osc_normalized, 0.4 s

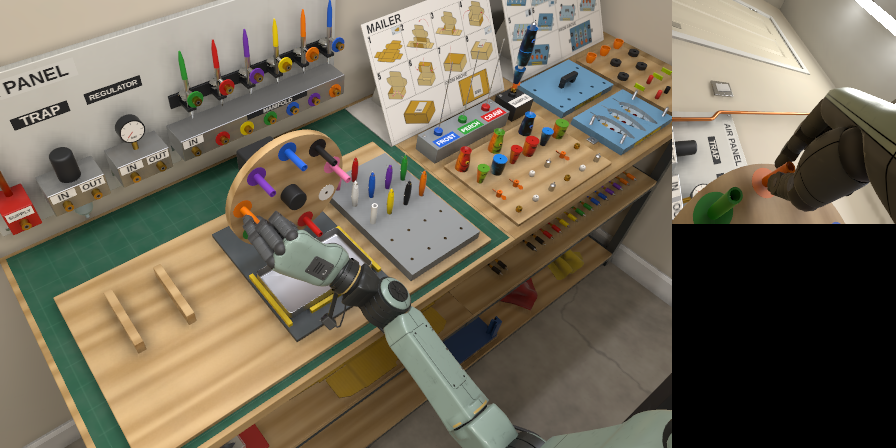R 366 -624 999, 32 -95 6, 66 27 70, 0, tips 20 45 148, 21 71 150, 8 54 76, -14 51 67. Base. Camera 517 27 1732, -28 -61 -74, -92 39 3

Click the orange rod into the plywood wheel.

[-0.004, 0.049, 0.006, 0.000, 0.000, 0.000, 1.00, -0.002, -0.054, 0.021, -0.007, 0.043, 0.020, 0.000, 0.000, 0.000, 0.000, 0.000, 0.000, 0.000, 0.000, 0.000]
